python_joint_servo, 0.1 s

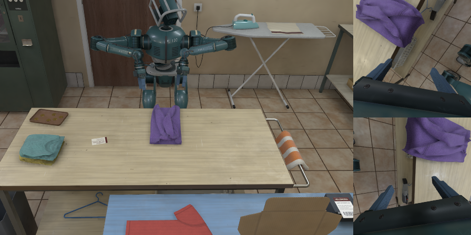R joints 111 51 -105 123 81 -70 -31, 455 -157 976, 41 12 -90, 87 25 43, 100. L joints 115 40 -108 136 73 -72 26, 385 97 963, 46 -12 -88, -86 -30 -41, 100. Torso joints 341. Base. Camera 2238 -36 2050, -80 5 -59, 4 100 3
right.servo_j([1.940, 0.882, -1.826, 2.145, 1.408, -1.226, -0.544])
right.gripper.move(0.100)
left.servo_j([2.000, 0.704, -1.878, 2.380, 1.274, -1.248, 0.448])
left.gripper.move(0.100)
torso.move(0.341)
base.move(0.000, 0.000, 0.000)

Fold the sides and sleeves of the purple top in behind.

right.servo_j([1.898, 0.905, -1.843, 2.254, 1.205, -1.163, -0.335])
left.servo_j([1.985, 0.697, -1.950, 2.417, 1.077, -1.226, 0.434])
